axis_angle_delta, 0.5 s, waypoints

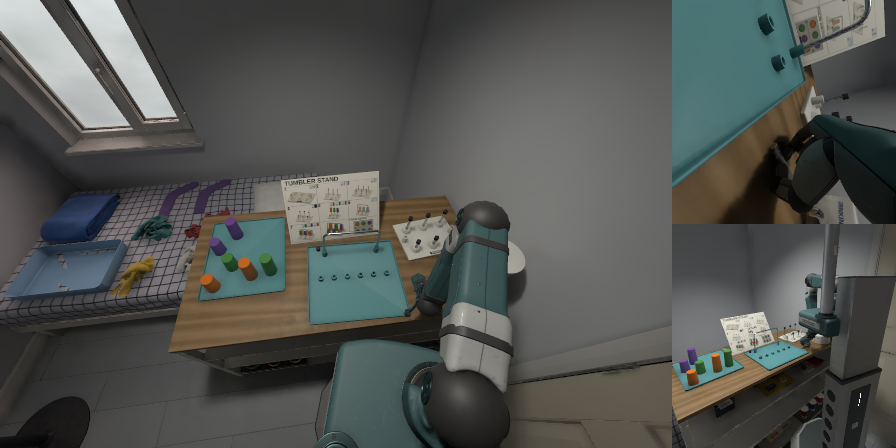R 472 -86 -2, 18 -44 -88, 93 37 0, 0, tips 17 35 106, 19 56 106, 7 45 63. Base. Camera 11 187 960, 60 12 -79, 20 -98 0

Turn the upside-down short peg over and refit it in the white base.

position: -0.3 0.1 -0.7; rotation: 0.66 0.23 -0.71 11.3; gripper: 0.0; thumb: 0.1 0.5 -0.2; index: 0.0 -0.3 -0.1; middle: 0.0 0.0 0.0
